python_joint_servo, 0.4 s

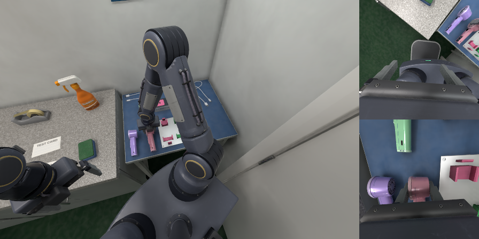R joints -9 40 -13 122 -41 12 66, 406 -187 29, 14 6 -99, -46 -88 -12, 45. L joints -35 -6 4 121 -15 78 45, 252 125 308, 0 0 -100, 2 -100 0, 110. Torso joints 537. Base. Head -45 58. Camera 21 -49 736, 38 -38 -85, -71 -71 0
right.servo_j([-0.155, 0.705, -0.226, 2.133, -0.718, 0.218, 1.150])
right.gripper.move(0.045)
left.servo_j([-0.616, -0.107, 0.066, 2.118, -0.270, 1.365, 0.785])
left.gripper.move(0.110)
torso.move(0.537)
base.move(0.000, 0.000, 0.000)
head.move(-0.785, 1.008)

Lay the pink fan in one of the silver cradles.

right.servo_j([-0.110, 0.600, -0.139, 2.145, -0.698, 0.330, 1.057])
right.gripper.move(0.035)
head.move(-0.783, 1.006)
